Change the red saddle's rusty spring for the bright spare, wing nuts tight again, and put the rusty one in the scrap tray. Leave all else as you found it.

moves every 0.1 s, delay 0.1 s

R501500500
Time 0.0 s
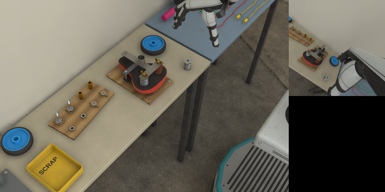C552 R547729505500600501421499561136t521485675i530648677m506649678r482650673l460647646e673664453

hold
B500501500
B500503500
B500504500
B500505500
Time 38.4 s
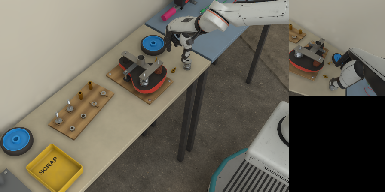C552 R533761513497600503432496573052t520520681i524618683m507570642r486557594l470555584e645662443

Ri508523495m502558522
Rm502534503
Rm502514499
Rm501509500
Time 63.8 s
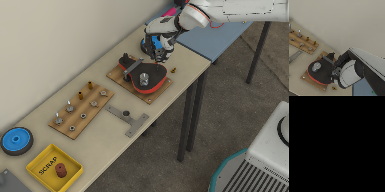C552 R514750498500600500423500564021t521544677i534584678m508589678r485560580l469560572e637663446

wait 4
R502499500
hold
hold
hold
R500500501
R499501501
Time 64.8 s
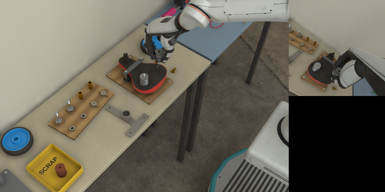C552 R515750498500600500423500564021t521544677i534584678m508589678r485560580l469560572e637663446

R500502500
R501502500
R501503500
R501503500
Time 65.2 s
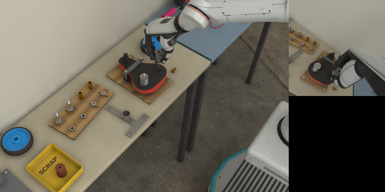C552 R514751498500600500423500564021t521544677i534584678m508589678r485560580l469560572e636663446

R501504500
R501505500
R501505500
hold
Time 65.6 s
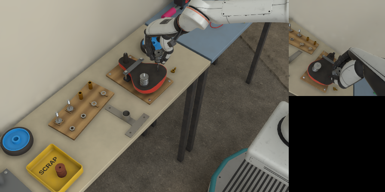C552 R514752498499600500423500564021t521544677i534584678m508589678r485560580l469560572e636663446

hold
R501503501
R500501501
R499501500
R500501499
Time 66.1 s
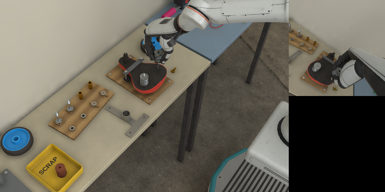C552 R514752498500600500423500564021t521544677i534584678m508589678r485560580l469560572e636663446

R501501498
R502501498
R503501499
R503501500
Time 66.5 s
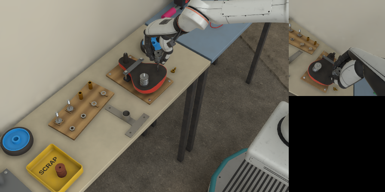C552 R514752498500600500423500564021t521544677i534584678m508589678r485560580l469560572e636663446

R503499501
R503499501
R502499502
R501499503
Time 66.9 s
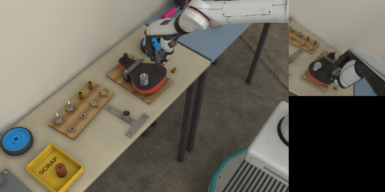C552 R514753498500600500423500564021t522544677i534584678m508589678r485560580l469560572e637663446

hold
R500499502
R499499502
R499499501
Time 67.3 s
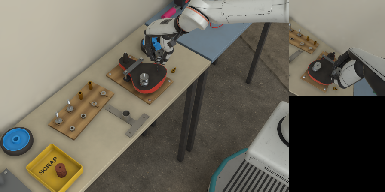C552 R514753498500600500423500564021t522544677i534584678m508589678r485560580l469560572e636663446

R499499500
hold
R501499500
R502500500
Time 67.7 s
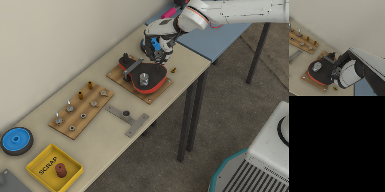C552 R514753498500600500423500564021t522544677i534584678m508589678r485560580l469560572e636663446

R502501501
R501502501
R501502500
Rt499519494m501491497r500501499
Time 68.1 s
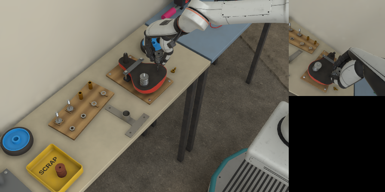C552 R514753498500600500423500564021t522544677i534584678m508589678r485560580l469560572e636663446

hold
hold
R501508501
R501518501
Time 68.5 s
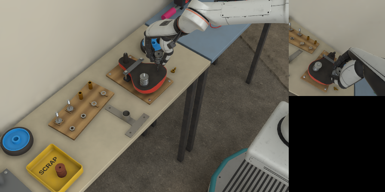C552 R514754498500600500423500564021t521544677i534583678m509589678r486561579l469560572e636663446

R502524501
R502522501
R502517501
R501512501
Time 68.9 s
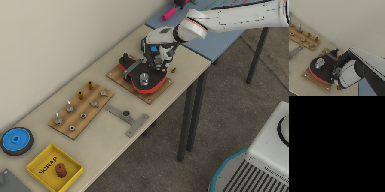C552 R514763498500600500423500564021t521544677i534583678m509589678r486561579l469560572e633663447

R501507501
Rt501519494m499490496
hold
hold
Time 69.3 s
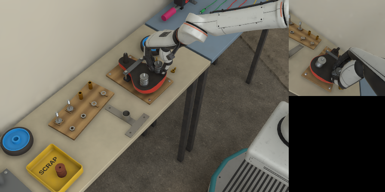C552 R514766498500600500423500564021t521544676i534583678m509589678r486561579l469560572e632663448

hold
R501500501t500510498i499496499m500495499
Rt499500500i500499500m501500500
Rt500499500i500501500m500501500
Rt500499500i500502500m500502500
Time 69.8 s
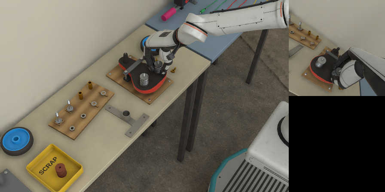C552 R514766498500600500423500564022t521543677i534584678m509589678r486561579l469560572e632663448

R502500501t500499500i500503500m499502500
R502498501t500498500i500503500m500503500
R501490500t500492500i500513500m500508500r500498505l501497503
R500482500t500489499i500518499m500510499l500498504
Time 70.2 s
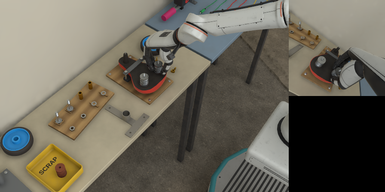C552 R514766498500600500423500564028t521540677i534587678m509592678r486561579l469560572e632663448

R501478500t500493500i500512500m500507500r500496506l501497508
R501477499i500504500r500499508l500499505
R500476498i500499500r500499506
R498477495t500501500r500501505l501500502
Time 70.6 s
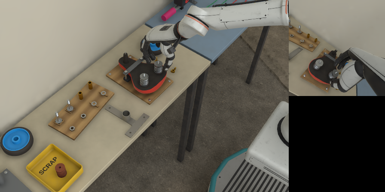C552 R514758498500600500423500564049t521531677i534603678m509601678r486557587l469556580e635663446

R490482484500499500500i500499500r500500503l501500502
R482488471r500500503l501500502
R476494461500499499500l500500502
R473497457l501500502
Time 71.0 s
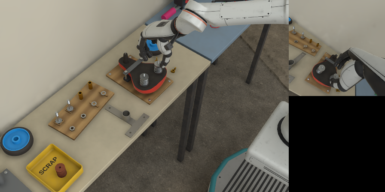C552 R510750491500600500423500563048t521532677i534601678m509601678r486557593l469556582e635663446

R472499455500499500500
R472500455500498500500l501499501
R473501456
R474504457499499501500
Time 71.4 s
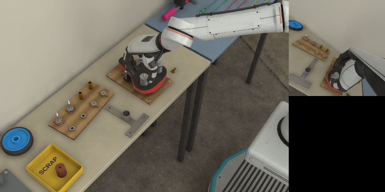C552 R497750472501600501422500562048t521532677i534601678m509601678r486557594l470556584e626664444

R476514460499498501500
R480526466
R487536478
R494541489499499501500
